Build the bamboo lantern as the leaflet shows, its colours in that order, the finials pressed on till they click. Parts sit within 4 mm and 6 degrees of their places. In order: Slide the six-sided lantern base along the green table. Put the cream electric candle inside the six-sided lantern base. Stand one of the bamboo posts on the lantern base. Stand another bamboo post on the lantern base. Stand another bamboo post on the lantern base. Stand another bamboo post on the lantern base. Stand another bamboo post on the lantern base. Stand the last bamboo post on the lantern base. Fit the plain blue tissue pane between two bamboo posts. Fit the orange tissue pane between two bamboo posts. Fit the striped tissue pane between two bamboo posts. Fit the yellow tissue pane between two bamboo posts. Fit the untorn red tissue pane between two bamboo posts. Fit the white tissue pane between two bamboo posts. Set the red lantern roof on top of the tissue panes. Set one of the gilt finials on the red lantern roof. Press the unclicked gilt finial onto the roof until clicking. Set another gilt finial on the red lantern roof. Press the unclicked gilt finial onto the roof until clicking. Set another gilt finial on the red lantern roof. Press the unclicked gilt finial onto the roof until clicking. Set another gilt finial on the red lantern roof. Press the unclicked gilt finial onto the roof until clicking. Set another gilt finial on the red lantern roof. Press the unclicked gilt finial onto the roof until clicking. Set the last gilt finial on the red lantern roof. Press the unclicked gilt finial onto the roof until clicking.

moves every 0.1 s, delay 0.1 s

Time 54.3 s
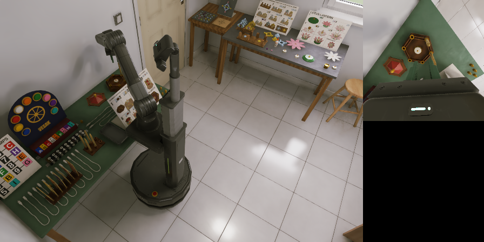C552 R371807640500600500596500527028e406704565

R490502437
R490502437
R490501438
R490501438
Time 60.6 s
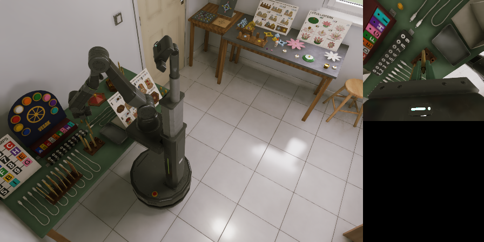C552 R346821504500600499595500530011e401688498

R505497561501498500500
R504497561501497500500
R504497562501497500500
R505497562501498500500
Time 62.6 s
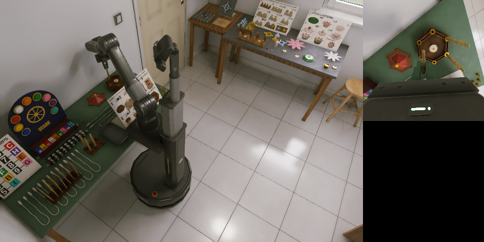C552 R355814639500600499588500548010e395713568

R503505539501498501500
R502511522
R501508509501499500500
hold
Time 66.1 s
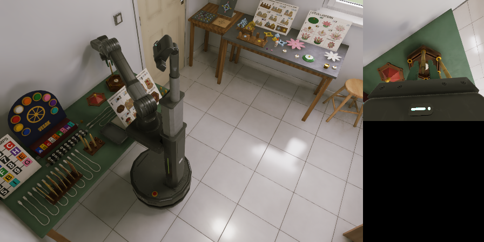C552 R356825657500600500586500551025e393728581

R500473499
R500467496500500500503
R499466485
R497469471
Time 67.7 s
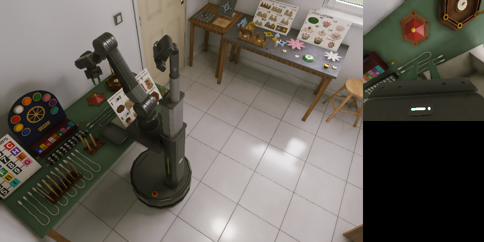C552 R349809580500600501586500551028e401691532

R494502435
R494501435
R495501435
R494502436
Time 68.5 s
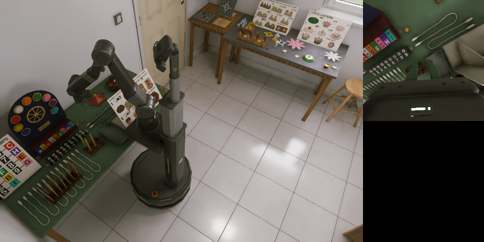C552 R343811523500600501586499551028e406685506

R493502436
R493502436
R494504438
R494508443
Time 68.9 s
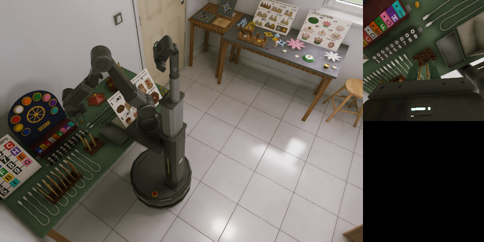C552 R340812490500600501586499551028e404687492

R496516461
R497522481
R498515494
R500505499
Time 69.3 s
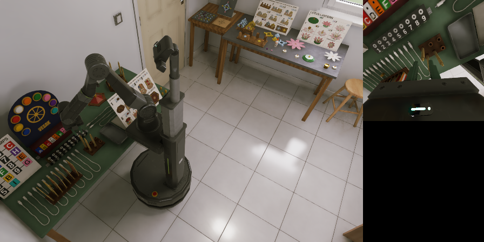C552 R339819476500600501586500551028e400691485

hold
hold
hold
hold
hold
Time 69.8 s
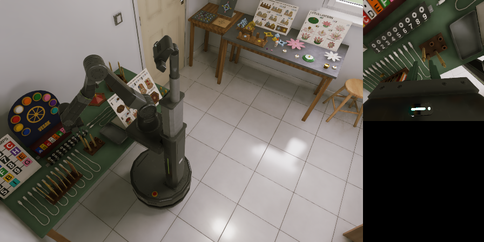C552 R339820475500600500586500551028e399691485

R501500502
hold
hold
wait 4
R501511501
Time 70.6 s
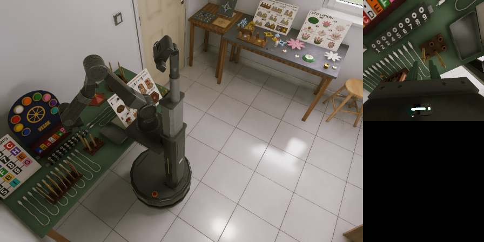C552 R339820476500600500586500551028e399691485

R501523501
R500528501
R500525502
R501515502
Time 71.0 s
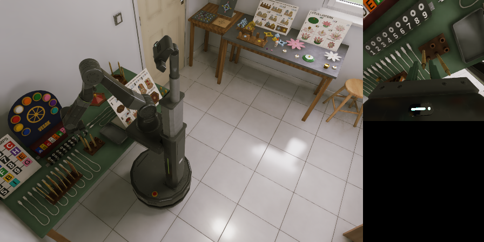C552 R339830476500600500586500551028e393695482

hold
hold
R501499500500500500473
hold
hold
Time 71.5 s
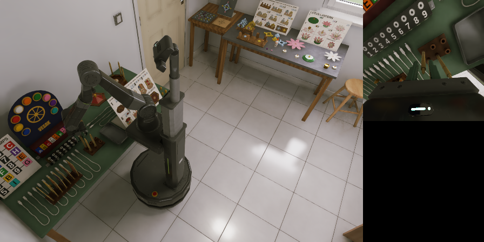C552 R339833476500600500586500551028e390697481

R501499501
hold
hold
hold
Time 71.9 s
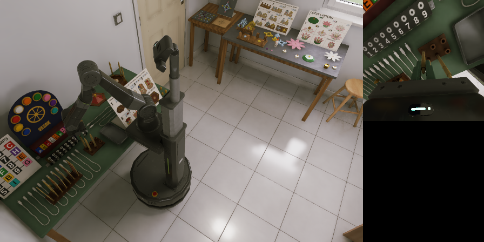C552 R339833476500600500586500551011e390697481

hold
R501485500
R501472503
R502471515
R502479530
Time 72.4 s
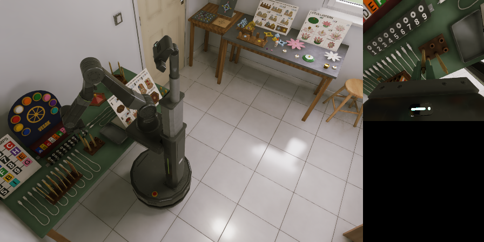C552 R339825477500600500586500551011e394694483

R503488546
R504494557
R504496562
R504497564
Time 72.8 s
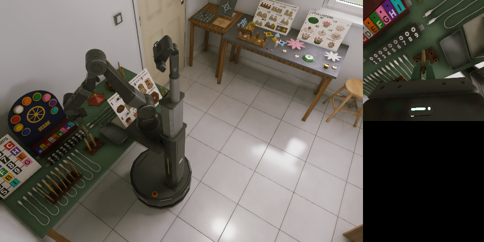C552 R340820502500600499586500551011e398689497

R504497564
R504497563
R504496563
R504496564
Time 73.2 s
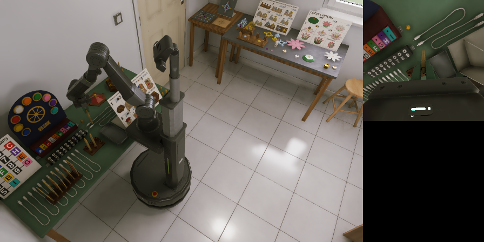C552 R341819527500600499586500551011e398689507

R504497564
R504497563
R504497563
R504496564
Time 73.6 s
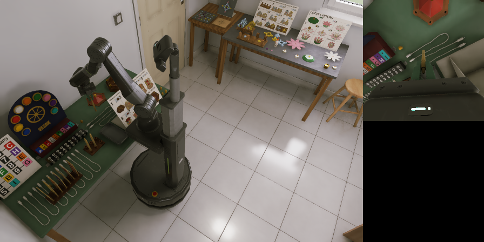C552 R343818555500600499586500551011e397691521

R504496563
R503497563
R504497563
R504496563
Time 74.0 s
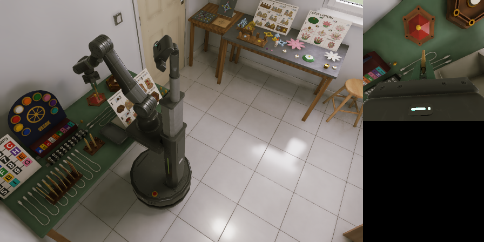C552 R344816587500600499586500551011e394696538

R504496562
R504497562
R504497562
R504496562
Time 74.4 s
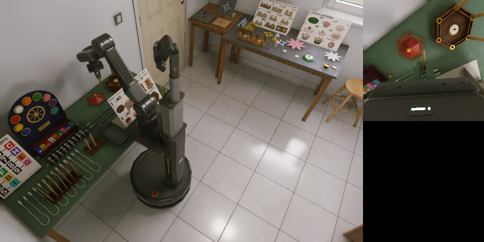C552 R345815615500600499586500551011e393705554

R504496561
R504498556
R503505541
R501511524
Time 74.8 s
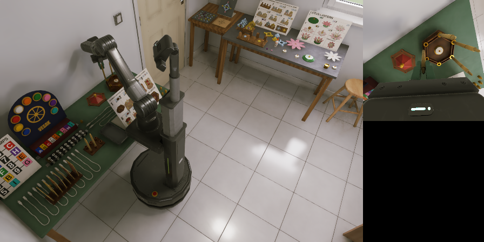C552 R347815639500600499586500551011e391716568

R500508510
hold
hold
hold
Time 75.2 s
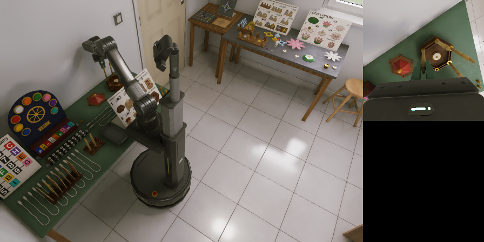C552 R347817642500600500586500551011e390718570

hold
hold
R501499498
R501499497
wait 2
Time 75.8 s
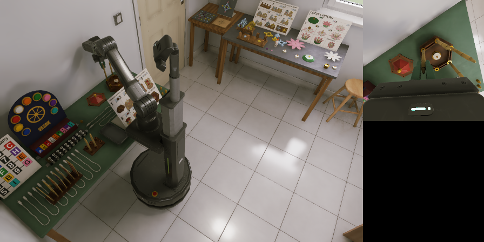C552 R347817641500600500586500551011e390718570

R500499499
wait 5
R500504499
R500509499
R500511499
